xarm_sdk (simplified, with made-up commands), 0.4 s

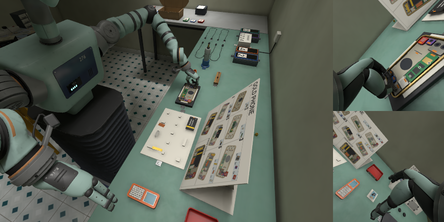R 437 -324 268, 0 0 -100, 100 0 0, 81, tips 13 -10 103, 18 89 104, 3 90 105. L 471 402 18, 0 0 -100, -100 -3 0, 0, tips 15 -33 91, 16 -43 92, 5 -36 62. Base. Camera 627 -355 629, -27 62 -74, 93 38 -2
right.set_servo_cartesian([437.1, -324.3, 267.7, -179.9, -0.1, 89.9])
right.set_gripper_position(850)
right.move_thumb(12.6, -10.3, 103.3)
right.move_index(17.8, 89.0, 104.3)
right.move_middle(3.4, 89.6, 105.3)
left.set_servo_cartesian([471.0, 402.0, 17.8, 180.0, -0.2, -88.2])
left.set_gripper_position(0)
left.move_thumb(14.5, -33.0, 90.7)
left.move_index(15.9, -43.2, 91.7)
left.move_middle(5.4, -36.5, 62.0)
base.move(0.0, 0.0, 0.0)

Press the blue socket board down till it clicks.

right.set_servo_cartesian([437.0, -324.2, 267.7, -179.9, -0.1, 89.9])
left.set_servo_cartesian([470.7, 402.0, 15.5, 180.0, -0.2, -88.2])
left.set_gripper_position(2)
left.move_thumb(14.6, -35.2, 88.9)
left.move_index(16.9, -40.3, 89.8)
left.move_middle(5.5, -36.5, 58.6)
base.move(0.0, 0.1, 0.0)
